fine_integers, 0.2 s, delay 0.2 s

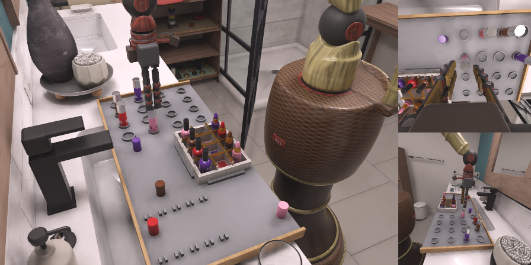R 586 -166 139, 0 0 -100, -15 -99 0, 41. Base. Camera 874 585 648, -40 -67 -63, -86 52 0
58609,-16647,13886,31322,-2299,27,4084,0,0,0

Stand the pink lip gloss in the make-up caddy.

58679,-16704,10868,31322,-2300,11,4084,-5,12,1
